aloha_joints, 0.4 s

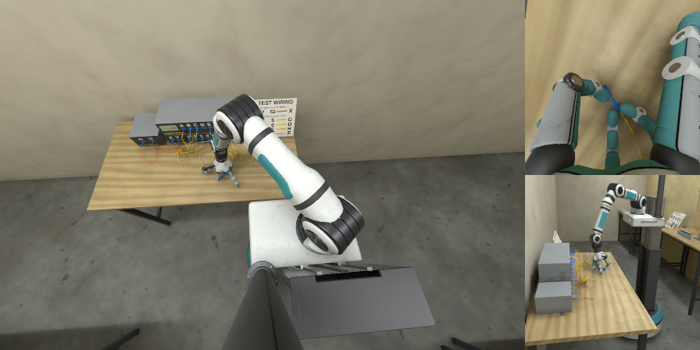R joints -39 67 86 -157 -34 -134, 444 378 4, -21 11 -97, 87 -44 -23, 23, tips 0 -20 133, 111 -36 131, 12 16 132, -11 16 132, -111 -36 131. Torso joints 867. Base. Camera 2 185 950, 41 -3 -91, -8 -100 0
[-0.677, 1.176, 1.500, -2.748, -0.593, -2.337, 0.15, 0.000, -0.020, 0.133, 0.111, -0.036, 0.131, 0.012, 0.016, 0.132, -0.011, 0.016, 0.132, -0.111, -0.036, 0.131, 0.867, 0.000, 0.000, 0.000]

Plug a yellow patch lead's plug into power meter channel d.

[-0.676, 1.178, 1.500, -2.747, -0.594, -2.338, 0.09, 0.000, -0.015, 0.133, 0.114, -0.037, 0.128, 0.010, 0.012, 0.133, -0.009, 0.012, 0.132, -0.113, -0.036, 0.129, 0.867, 0.000, 0.000, 0.000]
